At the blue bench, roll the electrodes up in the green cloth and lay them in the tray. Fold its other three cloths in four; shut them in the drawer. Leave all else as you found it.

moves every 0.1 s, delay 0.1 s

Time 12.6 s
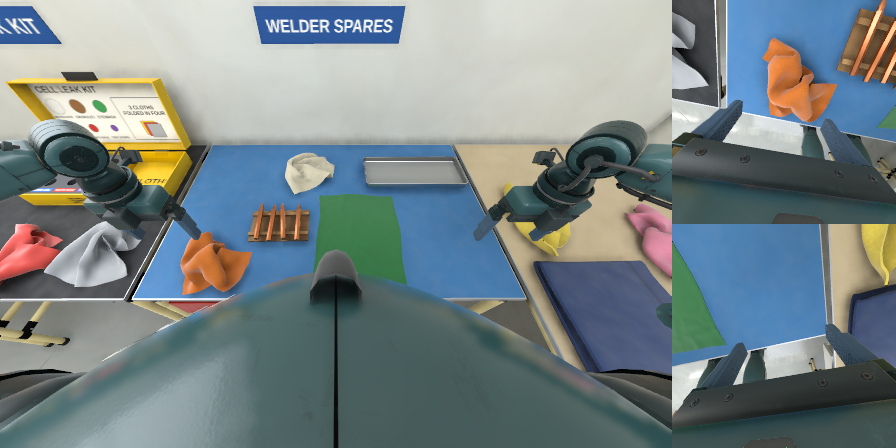C554 R590602315500600500600500500110e633541254 L411603315500600500600500500108e367541255 E500554

L533507517500499500490
L537508519
L538509519500499500491
L538509519
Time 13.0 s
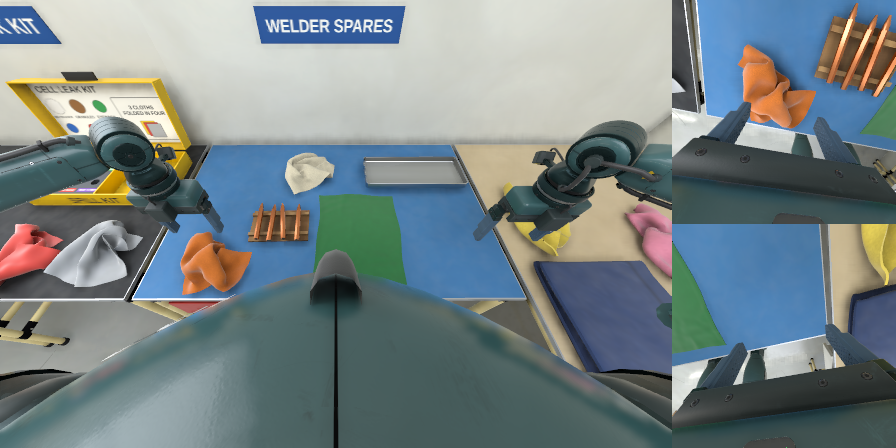C554 R590602315500600500600500500110e633541254 L426606323500600500600500501084e375547273 E500554

L537508519500500500492
L537508518e524509532
L537508519501499499491e526507531
L537508520e527507529
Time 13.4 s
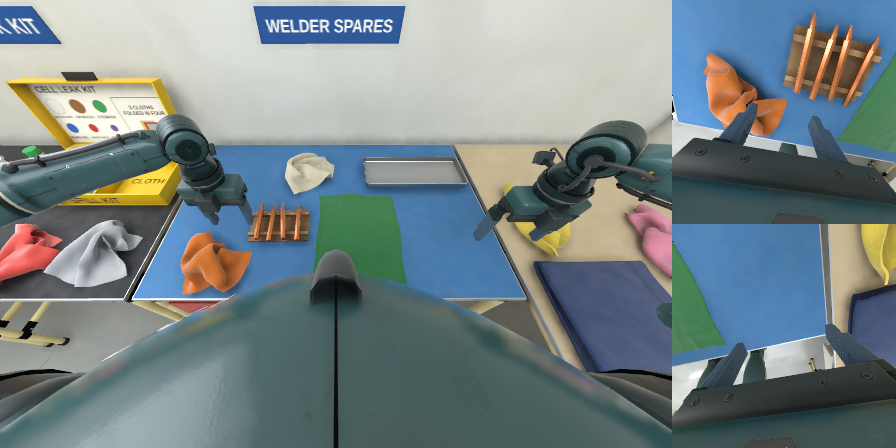C554 R590602315500600500600500500110e633541254 L440609330500600499600500502072e382551284 E500554

L537509519500499500491e530508528
L537508518
L537508518500500500493
L533508516
